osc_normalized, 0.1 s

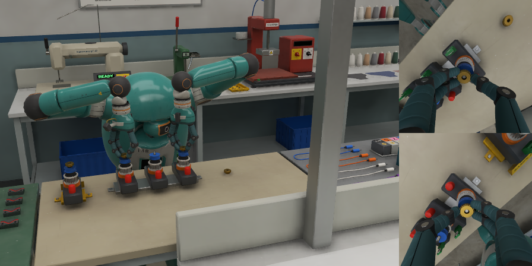R 455 -160 136, -1 0 -100, -74 -68 0, 19, tips 0 -18 146, 12 17 147, -12 19 147. L 456 51 136, 1 0 -100, 70 72 0, 18, tips 0 17 145, 12 -18 146, -12 -18 146. Base. Camera 1866 -319 688, -90 28 -33, 30 96 -1

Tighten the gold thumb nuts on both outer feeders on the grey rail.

[0.000, 0.000, 0.000, 0.000, 0.000, 0.000, 0.94, 0.000, 0.000, 0.000, 0.000, 0.000, 0.000, 0.000, 0.000, 0.000, 0.003, -0.003, -0.001, 0.005, 0.001, -0.319, 0.95, 0.000, 0.000, 0.000, 0.000, 0.000, 0.000, 0.000, 0.000, 0.000, 0.000, 0.000, 0.000]
